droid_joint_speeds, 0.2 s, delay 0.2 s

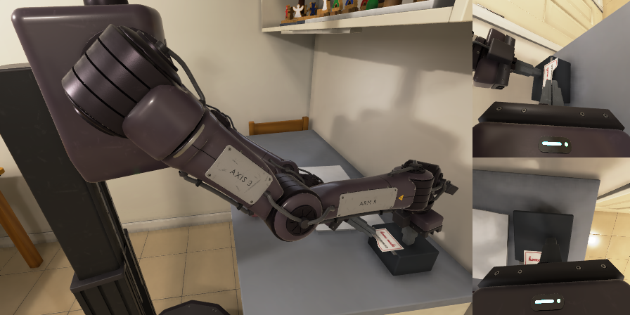R joints 39 5 -4 48 -23 -75 27, 664 -231 89, 17 -1 -98, -7 -100 0, 0. L joints 39 3 -73 50 -4 2 -31, 597 -168 85, 54 -74 -41, -49 12 -87, 0. Torso joints 861. Base. Camera 102 -540 607, 26 85 -46, 94 -33 -6

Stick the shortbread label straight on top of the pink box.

[-0.05, 0.00, 0.01, 0.10, -0.02, -0.04, 0.02, 1.00, -0.01, 0.18, 0.03, 0.41, -0.04, -0.23, 0.03, 0.99, 0.001, 0.000, 0.000, 0.00]
